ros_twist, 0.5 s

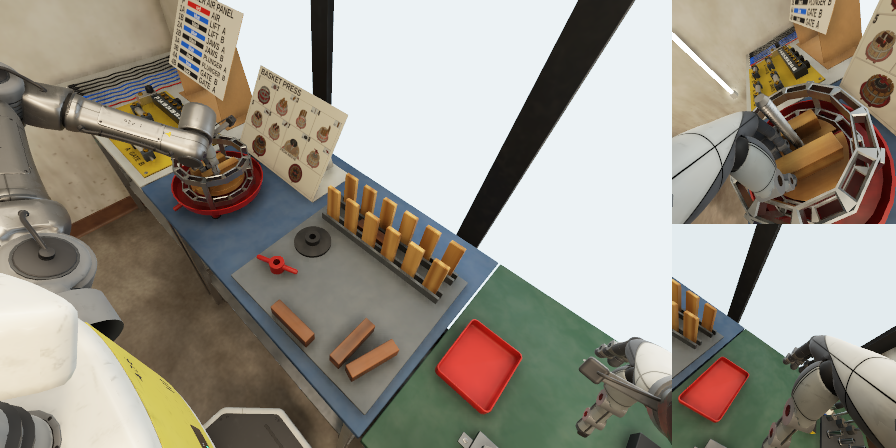R 558 -359 305, 0 0 -100, 100 0 0, 104, tips 9 -10 133, 25 112 135, 7 113 135, -11 113 131. L 478 595 126, 11 -14 -98, 13 -98 15, 23, tips 16 -32 134, 26 -70 135, 7 -72 135, -11 -47 60. Base. Camera 211 -175 782, 47 44 -77, 71 -70 3

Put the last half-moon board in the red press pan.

right_twist: {linear: {x: 0.000, y: 0.001, z: 0.000}, angular: {x: 0.00, y: 0.00, z: 0.00}}
right_gripper: {position: 0.104}
right_thumb: {thumb_x: 0.000, thumb_y: 0.000, thumb_z: 0.000}
right_index: {index_x: 0.000, index_y: 0.000, index_z: 0.000}
right_middle: {middle_x: 0.000, middle_y: 0.000, middle_z: 0.000}
right_ring: {ring_x: 0.000, ring_y: 0.000, ring_z: 0.000}
left_twist: {linear: {x: 0.000, y: 0.000, z: -0.039}, angular: {x: 0.00, y: 0.00, z: 0.00}}
left_gripper: {position: 0.008}
left_thumb: {thumb_x: -0.002, thumb_y: 0.001, thumb_z: 0.000}
left_index: {index_x: 0.000, index_y: 0.000, index_z: 0.000}
left_middle: {middle_x: 0.000, middle_y: 0.000, middle_z: 0.000}
left_ring: {ring_x: 0.000, ring_y: 0.000, ring_z: 0.000}
cmd_vel: {linear: {x: 0.000, y: 0.000}, angular: {z: 0.000}}
